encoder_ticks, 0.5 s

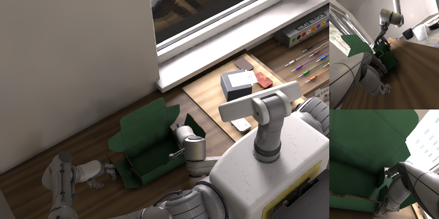R joints 15 13 -54 104 -30 -94 79, 542 -86 839, 22 -9 -97, 89 -40 23, 104, tips 9 -7 133, 26 117 133, 7 113 135, -11 44 71. L joints 42 51 -49 76 121 -67 -85, 603 241 842, -3 -30 -95, 9 95 -30, 33, tips 15 -28 133, 25 -78 135, 7 -77 134, -11 -43 70. Torso joints 799. Base. Camera -392 584 2383, 55 -36 -75, -62 -78 -8
2224,2199,1431,3237,1706,981,2948,104,9,-7,133,26,117,133,7,113,135,-11,44,71,2525,2623,1490,2916,3426,1291,1083,33,15,-28,133,25,-78,135,7,-77,134,-11,-43,70,799,0,0,2048

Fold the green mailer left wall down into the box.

2230,2195,1442,3247,1724,966,2930,100,9,-6,133,27,114,134,7,112,135,-11,44,71,2495,2570,1550,2896,3531,1276,1033,45,14,-20,134,25,-81,135,7,-81,135,-11,-43,71,798,0,0,2048
